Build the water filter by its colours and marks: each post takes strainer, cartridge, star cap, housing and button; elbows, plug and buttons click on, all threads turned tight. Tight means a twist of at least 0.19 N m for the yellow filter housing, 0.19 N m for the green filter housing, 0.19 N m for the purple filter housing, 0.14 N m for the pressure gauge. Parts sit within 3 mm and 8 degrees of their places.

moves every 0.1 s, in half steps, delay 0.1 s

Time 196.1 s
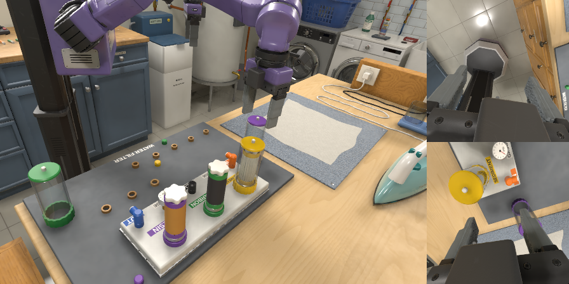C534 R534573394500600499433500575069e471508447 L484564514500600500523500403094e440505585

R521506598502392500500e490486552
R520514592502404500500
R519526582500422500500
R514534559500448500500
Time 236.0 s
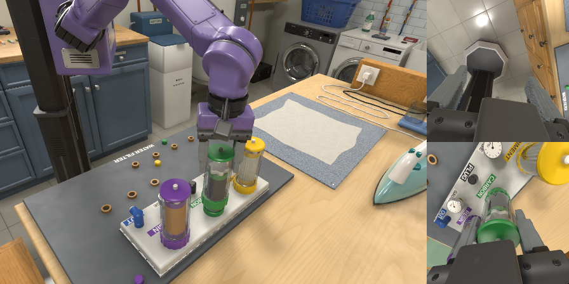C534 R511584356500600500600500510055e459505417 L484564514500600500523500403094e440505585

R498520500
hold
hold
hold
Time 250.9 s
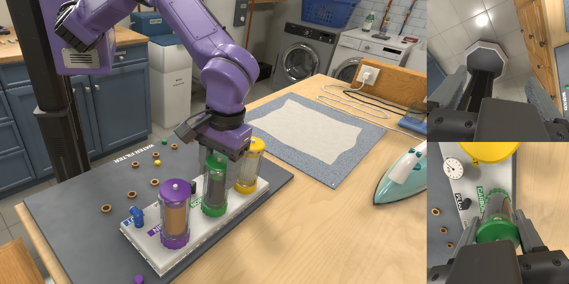C534 R511589356500600500574500432054e463509420 L484564514500600500523500403094e440505585

R498500500500646502500
R498500500500646502500
R498500500500646502500e516516516
R498500500500646502500
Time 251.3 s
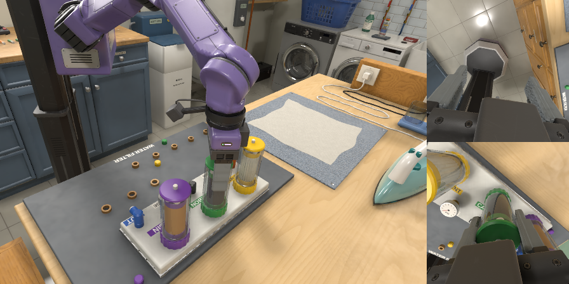C534 R511590356501600500499500400054e466511423 L484564514500600500523500403094e440505585

R498500502500646502500
R498500502500646500500e514512512
R498500502502646500500
R498500502502646500500e513516510
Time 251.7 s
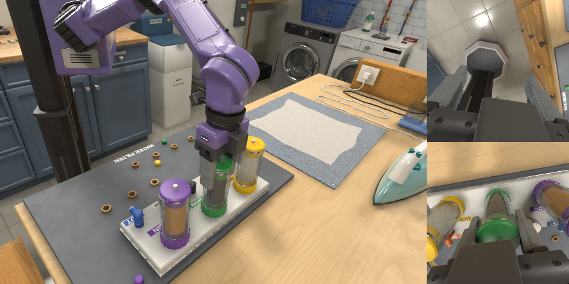C534 R511590356500600500425500434054e468513425 L484564514500600500523500403094e440505585

R498500502502646500500
R498500502502646500500
R500500502502646500500
R500500502502646500500e509514505
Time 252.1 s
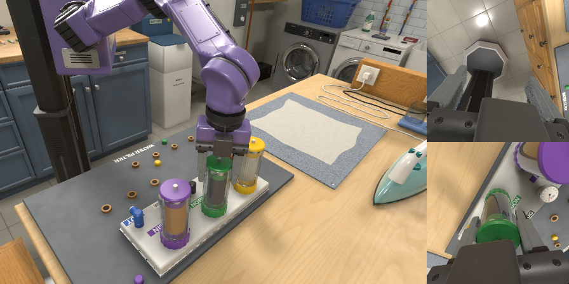C534 R511590356500600500401500511054e470515427 L484564514500600500523500403094e440505585

R500500502502646500500
R500500502500646500500
R500500502500646500500
R500500500500642500500e505508505
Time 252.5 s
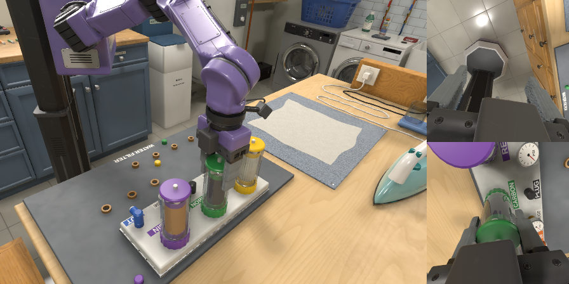C534 R511590356500600500442500581054e472517428 L484564514500600500523500403094e440505585

R500500500500620500500
R500500500500594500500
R500498500500556500500
R500498500500528498500
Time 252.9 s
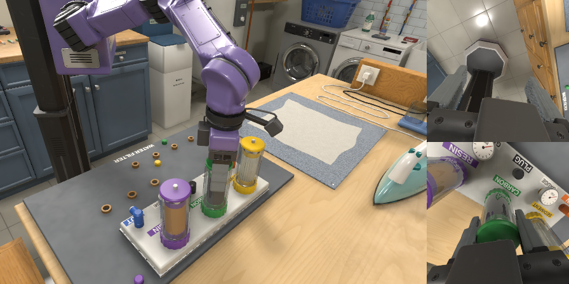C534 R511590356500600500504500600054e472518428 L484564514500600500523500403094e440505585

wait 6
R500496502
hold
hold
hold
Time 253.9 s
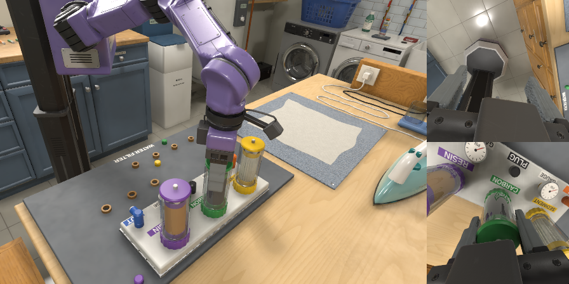C534 R511590356500600500511500599054e472518428 L484564514500600500523500403094e440505585

R500496502500500500512
hold
hold
hold
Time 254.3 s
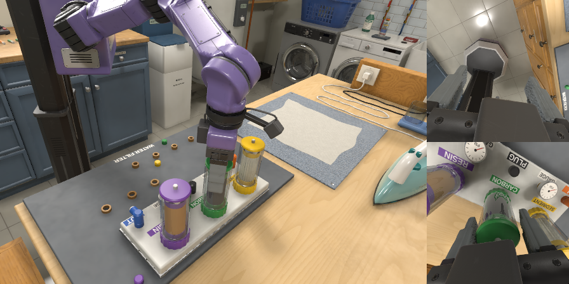C534 R511589356500600500511500599066e472518428 L484564514500600500523500403094e440505585

R500502498500494498500
R500502498500472498500
R500502500500442500500e500502500
R498500502500406500500
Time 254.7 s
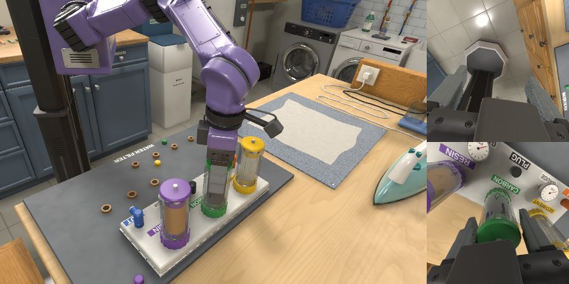C534 R511590356500600500503500600066e472517428 L484564514500600500523500403094e440505585

R500500502500380500500
R500500500500364500500e496494497
R500500500500358500500
R498500500500354500500
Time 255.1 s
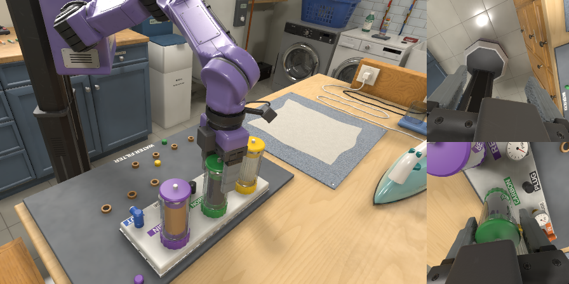C534 R511590356500600500440500580066e472517428 L484564514500600500523500403094e440505585

R500498500500354500500e493492495
R498498500500354500500
R500498500500354500500
R500500500500354500500e493492493
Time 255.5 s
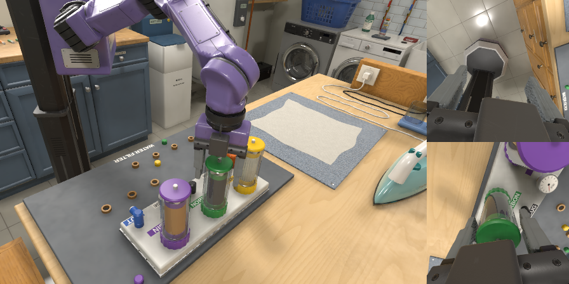C534 R511590356500600500400500509066e470515427 L484564514500600500523500403094e440505585

R500500500500354500500
R500500500500354500500
R500500500500354500500e489490491
R500498500500354500500
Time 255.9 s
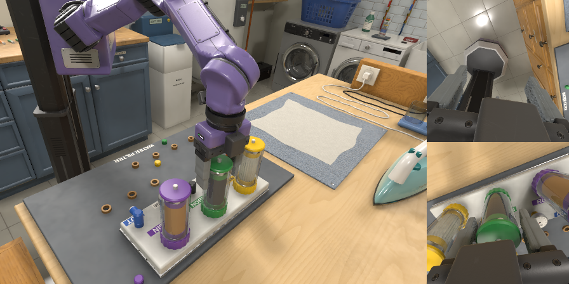C534 R511590356500600500426500432066e469514425 L484564514500600500523500403094e440505585

R498498500500354500500e489490493
R500498502500354500500
R500500502500354500500
R500500500500354500500e486488488
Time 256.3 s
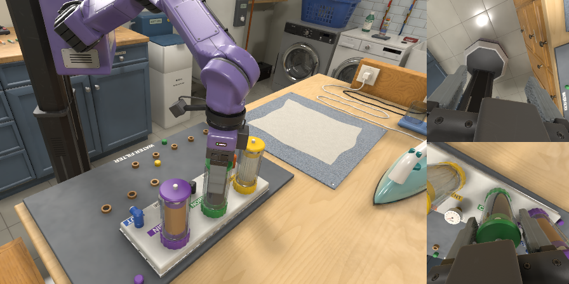C534 R511590356500600500501500400066e467512423 L484564514500600500523500403094e440505585

R500500500500354500500
R498500500500354500500
R500500500500360498500e482488486
R498500500500380498500
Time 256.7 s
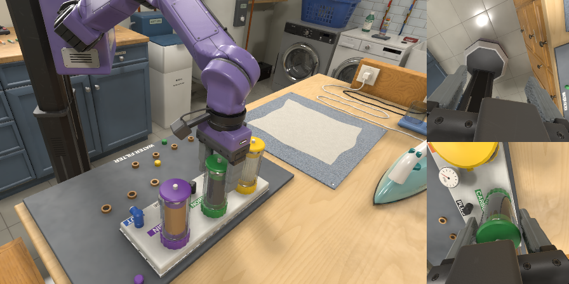C534 R511590356500600500575500434066e464510421 L484564514500600500523500403094e440505585

R500498500500408500500
R500498500500444500500
R500498500500472500483
R500500500
